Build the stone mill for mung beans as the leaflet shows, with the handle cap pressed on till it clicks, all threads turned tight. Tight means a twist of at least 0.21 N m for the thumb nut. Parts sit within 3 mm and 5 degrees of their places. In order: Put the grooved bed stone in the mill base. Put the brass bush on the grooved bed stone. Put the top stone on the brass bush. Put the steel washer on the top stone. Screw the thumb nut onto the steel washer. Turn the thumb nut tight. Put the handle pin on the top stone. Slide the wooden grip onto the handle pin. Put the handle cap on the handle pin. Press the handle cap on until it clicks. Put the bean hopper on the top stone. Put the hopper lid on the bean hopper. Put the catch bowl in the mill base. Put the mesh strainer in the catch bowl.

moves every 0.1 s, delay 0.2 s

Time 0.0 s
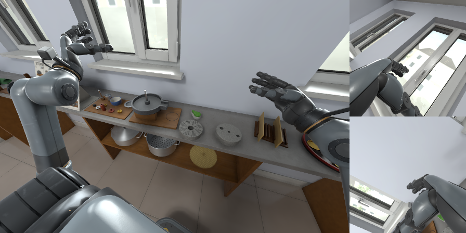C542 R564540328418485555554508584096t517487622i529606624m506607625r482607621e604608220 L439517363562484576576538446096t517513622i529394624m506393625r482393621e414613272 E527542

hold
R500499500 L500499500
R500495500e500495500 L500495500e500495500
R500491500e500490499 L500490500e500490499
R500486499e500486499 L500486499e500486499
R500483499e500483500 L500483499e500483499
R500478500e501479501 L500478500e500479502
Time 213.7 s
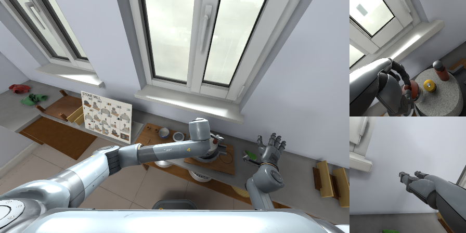C550 R617648315519582554571450549046t571587586i534646593m506655600r478648593e571611191 L539638332502600503469504405002t517468607i525445609m506455564r487458557e444606285 E500550

L499501501
L499503501
L499505501501500501500
L499505501
L500505501
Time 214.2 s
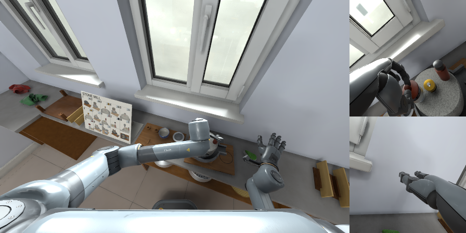C550 R617648315519582554571450549046t571587586i534646593m506655600r478648593e571611191 L539639333502600503469504405002t517468607i525445609m506455564r487458557e443606284 E500550

L500505501
L500505501
L500505500
L500504500
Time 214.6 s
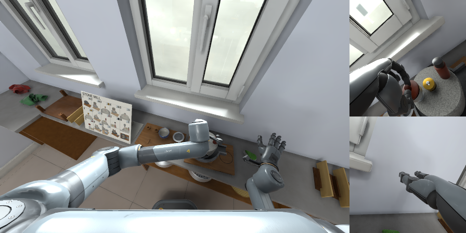C550 R617648315519582554571450549046t571587586i534646593m506655600r478648593e571611191 L539641333502600504469504405002t517468607i525445609m506455564r487458557e443606284 E500550

L500503500
hold
hold
hold
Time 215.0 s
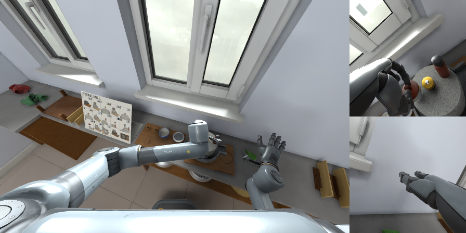C550 R617648315519582554571450549046t571587586i534646593m506655600r478648593e571611191 L539643333502600504469504405002t517468607i525445609m506455564r487458557e443606284 E500550

L500501500t500498499i500502499
Lt500499500i500501500
Lt500501500i500499500
Lt500502500i500498500
Lt500503500i500497500
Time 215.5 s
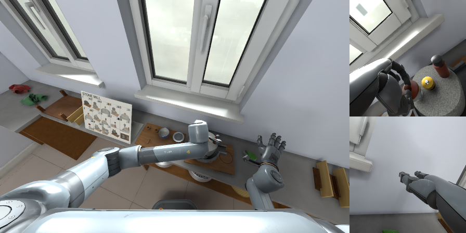C550 R617648315519582554571450549046t571587586i534646593m506655600r478648593e571611191 L539643333502600504469505405003t517469607i525444609m506455564r487458557e443607283 E500550

L499500500t500503500i500497500
L498496500t501507501i501491500m500501504r500501504
L497491500t501504500m500501507r500501505
L495485501t500501500m500501507r500501505
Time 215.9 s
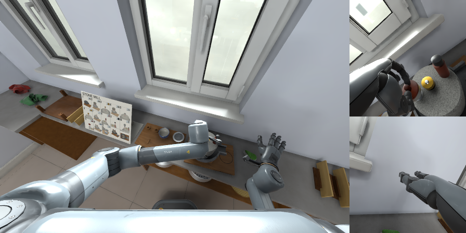C550 R617648315519582554571450549046t571587586i534646593m506655600r478648593e571611191 L539643333502600504469504405007t517472607i525441609m506455564r487458557e443607283 E500550

L492481502m500500506r500501506
L491479503t500499500m500500504r500501505
L492479502m500500503e494493506
L494483501
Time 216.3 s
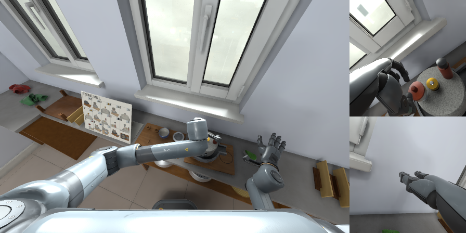C550 R617648315519582554571450549046t571587586i534646593m506655600r478648593e571611191 L536638334502600504469505405013t517475608i526433609m506456572r487459563e441606284 E500550

L495489501r500500501
L498495501
hold
L500499500
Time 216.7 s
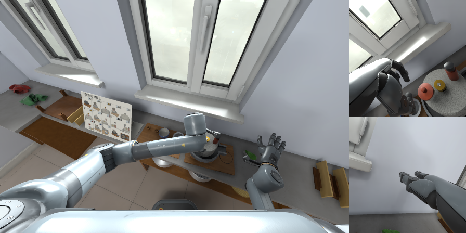C550 R617649315519582554571450549046t571587586i534646593m506655600r478648593e571611191 L534631334502600504469505405013t517474608i526433609m506456575r487460566e439604286 E500550

hold
hold
hold
Rt502497502i500498502m500501499
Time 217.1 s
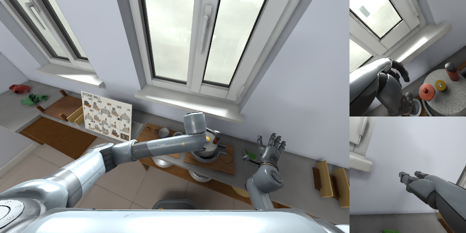C550 R617649315519582554571450549046t571587586i534646593m506655600r478648593e571611191 L533630335502600504469504405013t517474608i526433609m506456575r487460567e439604286 E500550

Rt506479514i499490512m500480517r501492509
Rt495446532i497477522m500431524r505453527
Rt463419535i496472523m500399494r508410511
Rt444424522i497470519m500417456r508407466
Rt457454506r504443452
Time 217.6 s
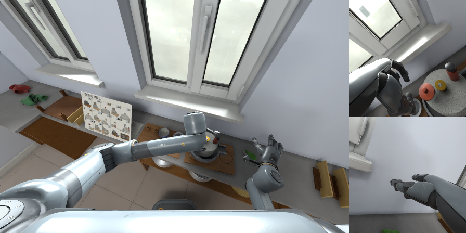C550 R617649315519582554571450549049t573552609i532630610m506606625r481617615e571611191 L533630335502600504469504405013t517474608i526433609m506456575r487460567e439604286 E500550

Rt479476497
Rt490491497m500499493
Rt493495498r500500494
R497496501t495499499i500499500 L497501500501500500500
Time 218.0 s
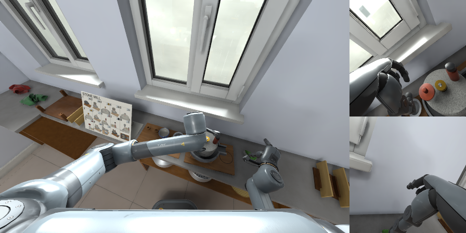C550 R617649315519582554571450549068t523490623i529606623m506544577r487540572e571611191 L533630335502600504469504405013t517474608i526433609m506456575r487460567e439604286 E500550

R492488503500499501500 L493503499502499500500
R485479505499497502500i500499500 L486505497502497499500
R478470507498495503500r500500499e524492497 L479506496503496498500
R471465510497494504500e529492501 L475507496504496497500
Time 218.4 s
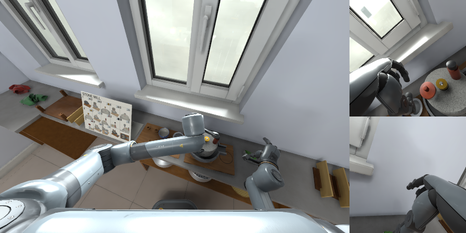C550 R614645316518582554571451550070t517488622i529604624m506544575r487540567e571611190 L531631334502600506470506405013t517474608i526433609m506456575r487460567e438604285 E500550

R465465512496494505500e526496507 L473509496504495497500
R460468514496493505500e520501514 L472510495504494498500
R457473516497493505500e516506520 L472510495504494498500
R456479516497493505500 L472509496504495498500
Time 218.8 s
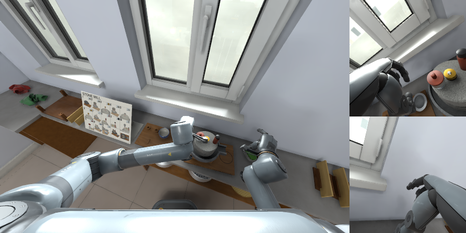C550 R600630320507585552569458559070t517488622i529604624m506544575r487540567e582608191 L520634333505599512478513403013t517474608i526433609m506456575r487460567e428607279 E500550

R454484517496493505500 L472509496504495498500
R452489517496493505500 L472509495504494498500
R451494518497493505500e496516534 L472510496504494497500e477497480
R451497518497494505500e494515535 L472510496505495497500e476495480
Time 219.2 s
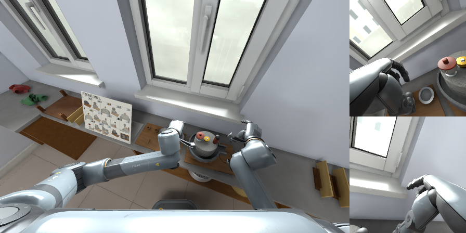C550 R580622327496588547565467568070t517488622i529604624m506544575r487540567e586612202 L508638331507598519486520403013t517474608i526433609m506456575r487460567e417608270 E500550

R452500518497494505500e489514535 L473510495504495498500e479496479
R451500518497493505500e485513535 L472509495504494498500e480495478
R451500517497493505500e483511535 L472509496504494498500e481494478
R451499517497494505500e482509534 L472510495504495498500e482493478
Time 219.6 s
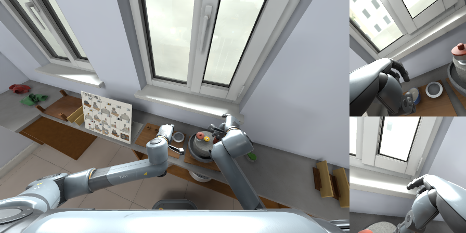C550 R557621335485589542560475576070t517488622i529604624m506544575r487540567e583619217 L496642329510596526495526404013t517474608i526433609m506456575r487460567e407607261 E500550

R451500518497494505500 L472510495505495497500e482491479
R450501518497494505500 L472509495505494497500
R450501518497493505500e486501535 L472509496504494498500
R452504518497493505500e494497536 L473509496504495498500
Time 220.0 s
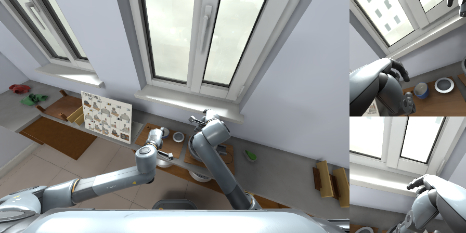C550 R535621343475590536554483582070t517488622i529604624m506544575r487540567e575623233 L484646327511594533505533406013t517474608i526433609m506456575r487460567e399603251 E500550

R454511518497493505500e498495534 L473510495504495498500
R457519517497493506500e499495528 L473510495504494498500
R460527515497493506500e496496521 L473509495504494497500
R464534513497493506500e502495519 L472509496505495497500
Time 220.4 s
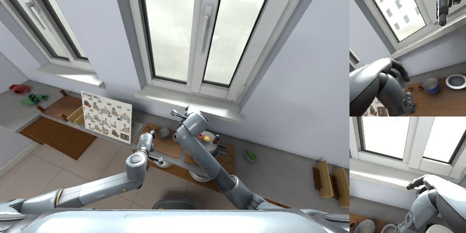C550 R513625350465589528546490588070t517488622i529604624m506544575r487540567e570623248 L471650325511591540514538409013t517474608i526433609m506456575r487460567e393599242 E500550

R469540512497492506500e502495515 L472510495505495498500
R475545511497493505500e497497508 L472509495504494498500
R479548509497494505500e495498506 L473509496504494497500
R480549508497494505500e501496512 L473509496504495497500
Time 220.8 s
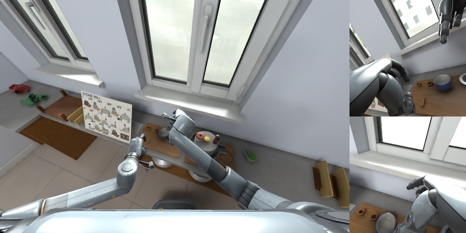C550 R497640355455587519536498593070t517488622i529604624m506544575r487540567e570620257 L459654323511588547523544413013t517474608i526433609m506456575r487460567e388594235 E500550

R482549508497494506500e500495514 L473509495504495498500
R486546507498495505500e497496512 L476509495504495498500
R491540504499496503500e498495511 L479507497504495498500
R496531501499498502500e498497507 L484505498503496499500
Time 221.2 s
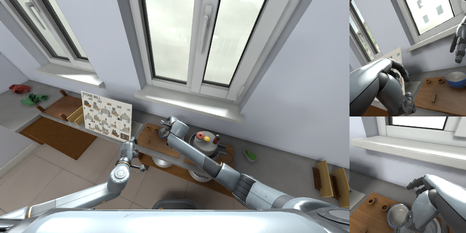C550 R488661359448585510528505596070t517488622i529604624m506544575r487540567e568619263 L447658321510584553532548418013t517474608i526433609m506456575r487460567e386590230 E500550

R499522500 L489504498502498499500
R500513500 L494503498
hold
hold
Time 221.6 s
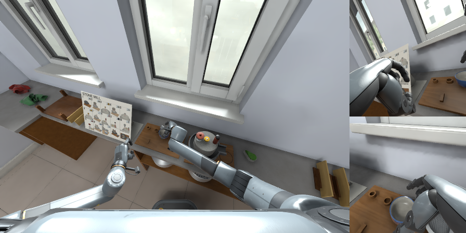C550 R485673359446584508525507597070t517488622i529604624m506544575r487540567e566617266 L441660320510582557536550421013t517474608i526433609m506456575r487460567e385588228 E500550

hold
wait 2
R503504502
R505508505
R504513508500499500500
